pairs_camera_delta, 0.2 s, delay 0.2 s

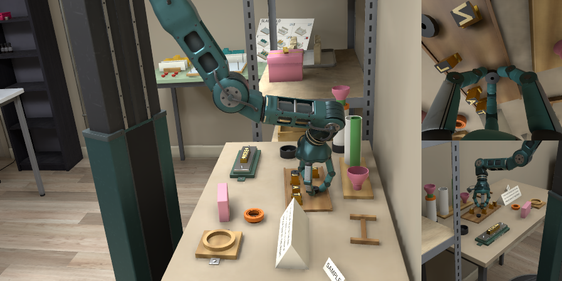R 297 134 1283, 10 93 37, 49 27 -83, 23, tips 0 -18 154, 18 10 154, -17 10 154. Base. Camera 647, -10 -93 -36

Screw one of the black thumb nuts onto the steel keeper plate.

position x=+0 y=+1 z=+0 rotation rx=+0.0 ry=+0.0 rz=+0.1 grip=-18 thumb thumb_x=+0 thumb_y=+14 thumb_z=-8 index index_x=-17 index_y=-10 index_z=-11 middle middle_x=+17 middle_y=-10 middle_z=-11
